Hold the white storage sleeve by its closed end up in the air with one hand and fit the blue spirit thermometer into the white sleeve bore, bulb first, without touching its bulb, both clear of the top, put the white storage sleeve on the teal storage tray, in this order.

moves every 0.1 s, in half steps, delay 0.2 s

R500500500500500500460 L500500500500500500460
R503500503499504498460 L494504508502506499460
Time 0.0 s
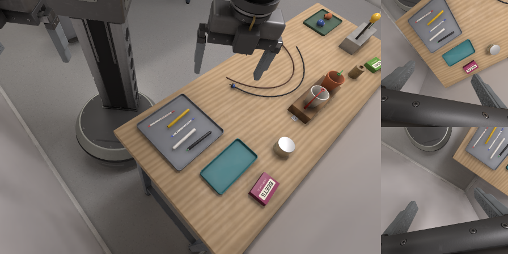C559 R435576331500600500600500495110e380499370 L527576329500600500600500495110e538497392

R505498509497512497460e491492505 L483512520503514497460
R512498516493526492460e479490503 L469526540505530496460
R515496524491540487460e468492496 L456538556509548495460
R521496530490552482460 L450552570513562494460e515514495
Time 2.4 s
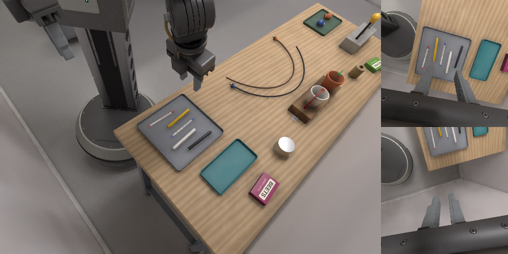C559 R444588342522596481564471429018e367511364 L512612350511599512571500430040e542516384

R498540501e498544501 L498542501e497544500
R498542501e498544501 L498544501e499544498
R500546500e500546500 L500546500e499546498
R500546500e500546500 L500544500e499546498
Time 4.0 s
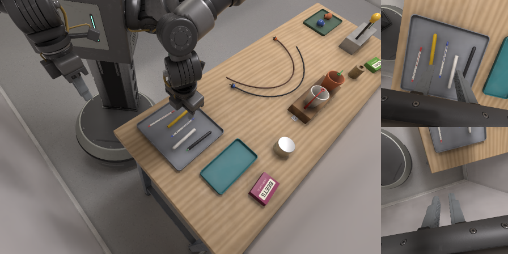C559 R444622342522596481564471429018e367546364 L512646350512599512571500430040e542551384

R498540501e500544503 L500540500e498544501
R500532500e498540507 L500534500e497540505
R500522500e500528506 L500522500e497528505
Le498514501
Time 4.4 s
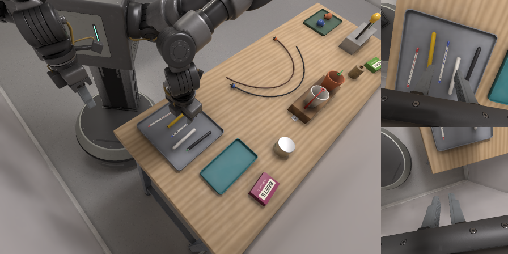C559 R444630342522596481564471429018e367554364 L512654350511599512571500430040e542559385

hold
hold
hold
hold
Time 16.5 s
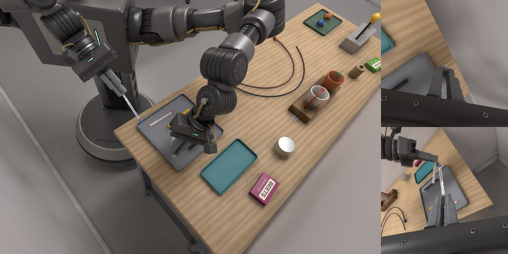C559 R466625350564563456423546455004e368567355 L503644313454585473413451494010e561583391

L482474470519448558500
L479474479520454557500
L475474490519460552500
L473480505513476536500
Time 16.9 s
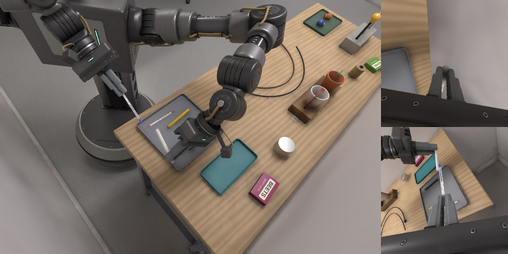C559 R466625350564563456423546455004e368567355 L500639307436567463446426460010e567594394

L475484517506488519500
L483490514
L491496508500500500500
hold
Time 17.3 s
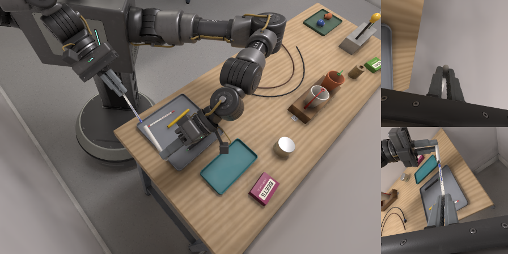C559 R466625350564563456423546455004e368567355 L495636309430558458464421450010e570600397

hold
hold
R502500499
R505500496
R506502495
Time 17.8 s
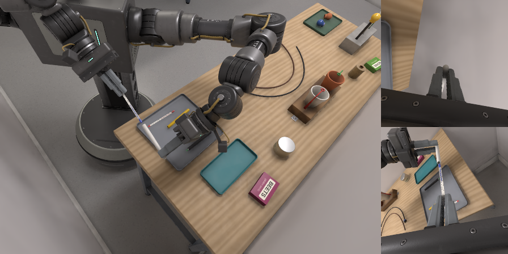C559 R466625350564563456423546455004e368567355 L495636309430558459463421451010e570600397

R506502492
R506502489
R508502488
R514504483
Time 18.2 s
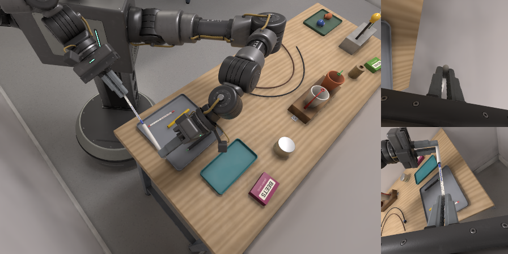C559 R467626349564563456423546455004e369568354 L495636309430558459463421451010e570600397

R520506474
R525508468
R527510464
R528510462
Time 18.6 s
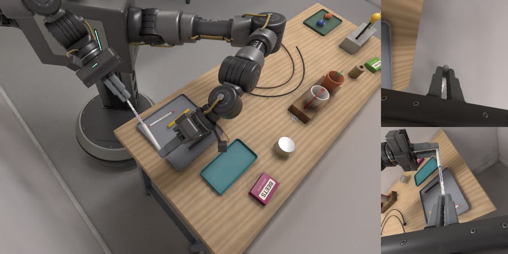C559 R470627345564563456423546455004e371571352 L495636309430558459463421451010e570600397

R528510462
R528510462499500498500
R528510462
R525510465
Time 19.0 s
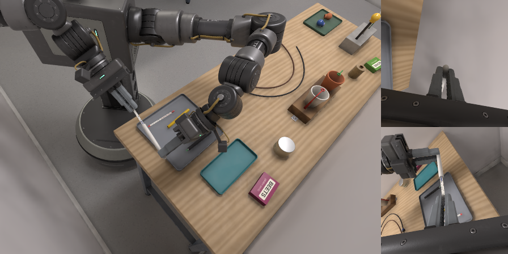C559 R476629337564563456423546455004e374576350 L495636309430558459463421451010e570600397

R522506470
R513504481
hold
hold
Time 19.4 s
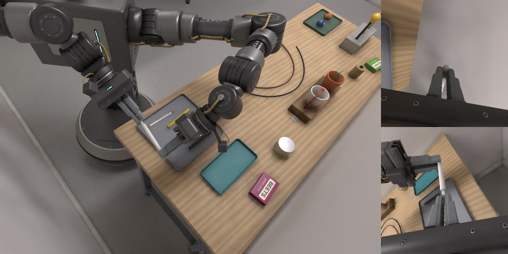C559 R480631331564563456423546455004e377579349 L495636309430558459463421451010e570600397

hold
hold
R500500500500500500512
hold
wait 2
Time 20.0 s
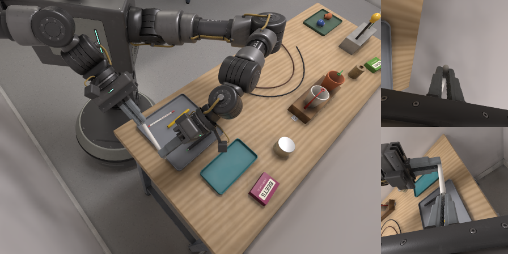C559 R481631330564563455424546455004e377579349 L495636309430558459463421451010e570600397

R500498503
R492494509
R486492517
R480490520
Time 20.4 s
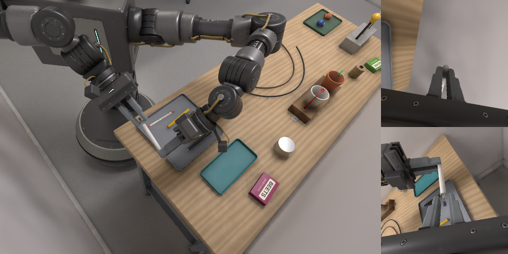C559 R481631331564563455424546455016e376579349 L495636309430558459463421451010e570600397

R480490520
R488494513
hold
hold
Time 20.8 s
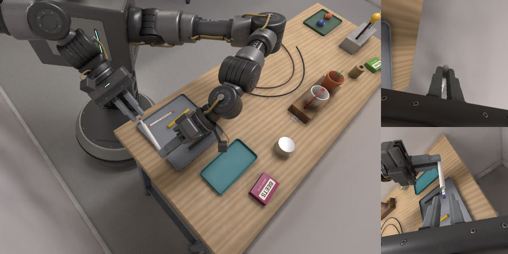C559 R477629334564562455424546455016e374577350 L495636309430558459463421451010e570600397

R500500500500500500484
hold
hold
hold
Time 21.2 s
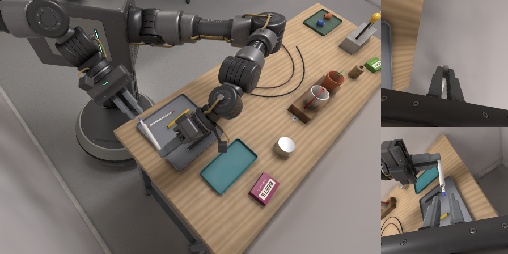C559 R477629335564562455424546455014e374577350 L495636309430558459463421451010e570600397

hold
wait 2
R503500495
R508502488
R514504483
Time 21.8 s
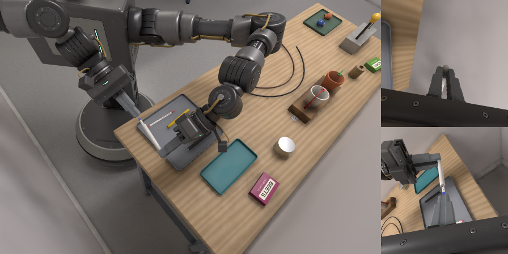C559 R477629335564562455424546455000e374577350 L495636309430558459463421451010e570600397

R516506481
R512504484
R506504489
R503502495
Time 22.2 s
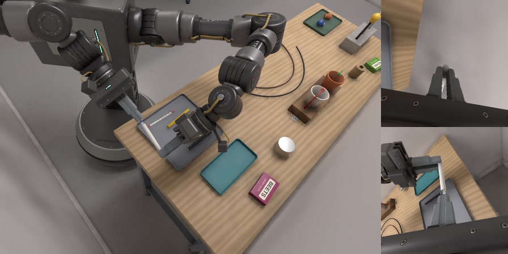C559 R480630331564563455424546455000e376579349 L495636309430558459463421451010e570600397

hold
hold
R489496515 L506500498
R474490534e484476509 L516502497503500500500
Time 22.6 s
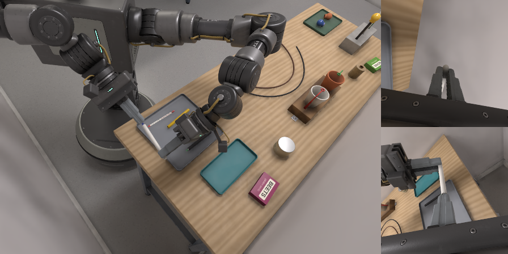C559 R480630330564563456424546455000e376579349 L495636309430558458463421451010e570600397

R453482562 L534506497514492498500
R439478582500500500540 L554512501529482494500
R431478592 L577520507546468489500e488474489
R434480586 L597526511559458483500
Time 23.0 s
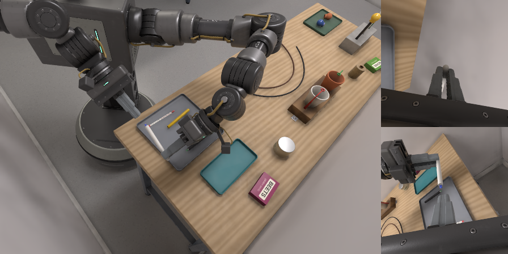C559 R475628338564562455424546455000e372573351 L500637308432561460464424445010e570598397

R455488561 L609530516564448479500
R477494531 L615532519564442476500
R491498511 L616536524561438473500
L616538524558436469500
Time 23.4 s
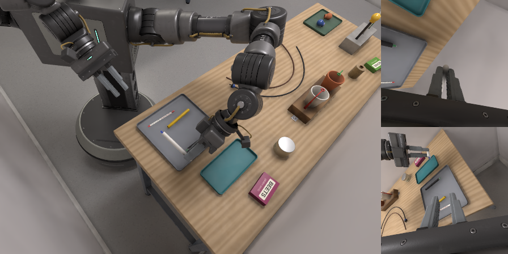C559 R464625352564562455424546455035e368566355 L518642311449581469479454414010e566590394

L613542524552432465500e449434460
L609544525547430462500e442434455
L603548524538432462500e444446453
L592554524533436461500e454472450
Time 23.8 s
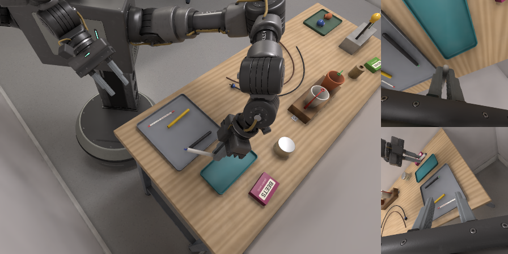C559 R463624353564562455424546455040e367566356 L540650315476596486515490402010e557578387

L566554515522454470500e472496458
L538548510513472481500
L517530504505488490500
hold
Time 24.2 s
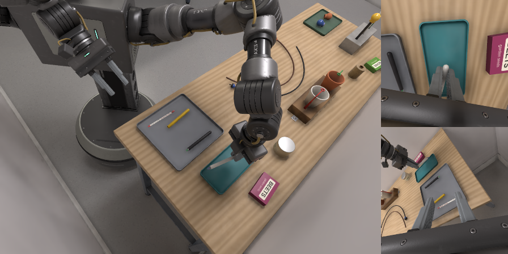C559 R463624353564563455424546455040e367566356 L556659319500600501549501413010e550575379

hold
hold
R500500500
L503506503
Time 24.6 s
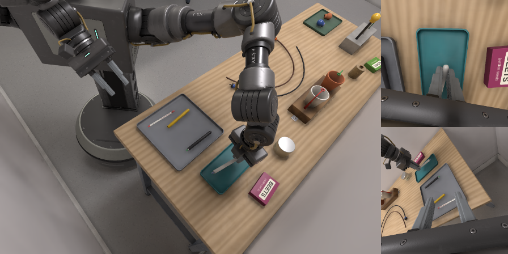C559 R463624353564562455424546455040e367566356 L557662319503600502552500415010e550576378

L507516508
L508526509
L507528508
L504526505
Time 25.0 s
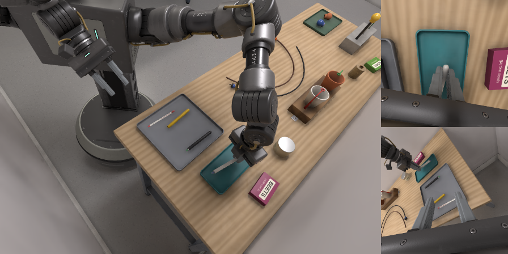C559 R463624353564563455424546455040e367566356 L558665320503600502552501415010e552577379

L501522502
L501514502
L500506500
hold
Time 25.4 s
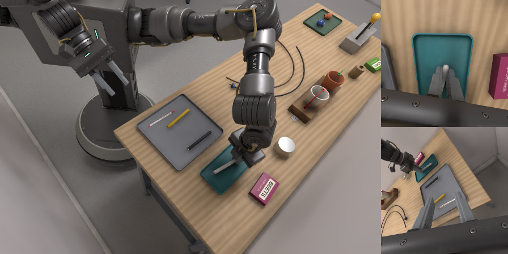C559 R463624353564563455424546455040e367566356 L559669321503600502552501414010e553580378

hold
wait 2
L500500500500500500510
L500500500500500500508
hold
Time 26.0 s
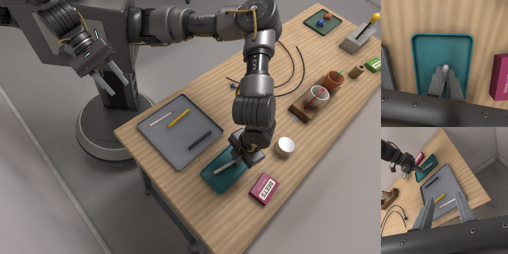C559 R463624353564563455424546455040e367566356 L559669320503600502552500415010e553580378

hold
L500490500
L500472500
L498446501
L497424500
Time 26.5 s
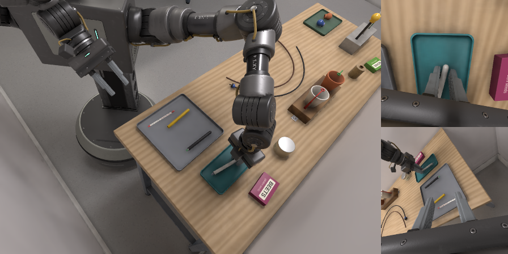C559 R463624353564563455424546455040e367566356 L559668320503600502552501414018e553579379

L497410500500500500532
L497404500e458440507
L497416500e457446505
L499434498
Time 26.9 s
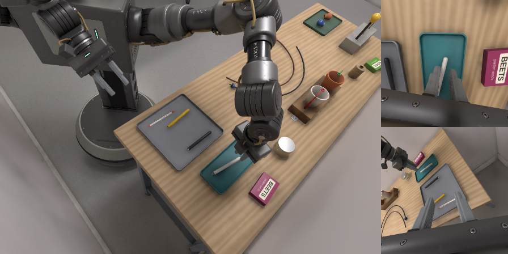C559 R463624353564563455424546455040e367566356 L558654320503600502552500415018e548570381

L500458500
L500480500500500500500
L500496500
hold
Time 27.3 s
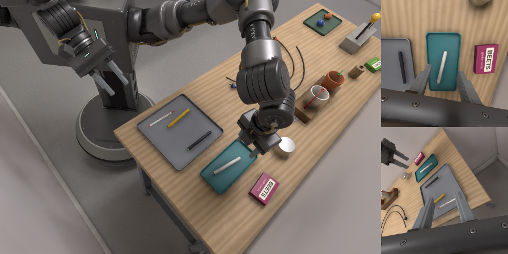C559 R463624353564563455424546455040e367566356 L558642320503600502552500414050e543564381

hold
hold
hold
hold
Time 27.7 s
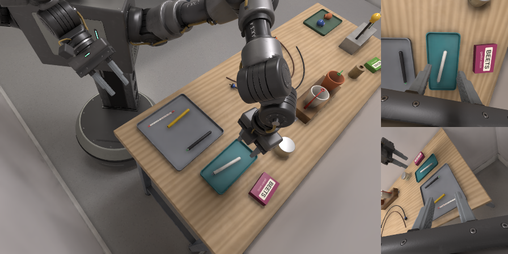C559 R463624353564563455424546455040e367566356 L558642320503600502552500415050e543564381

hold
hold
hold
hold
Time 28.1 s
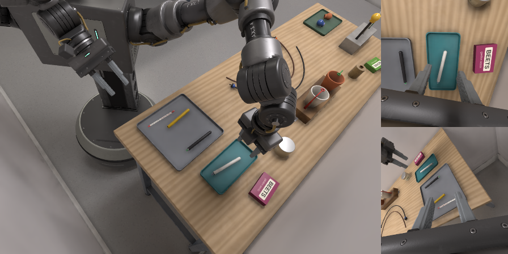C559 R463624353564563455424546455040e367566356 L558642320503600502552500415050e543564381

done
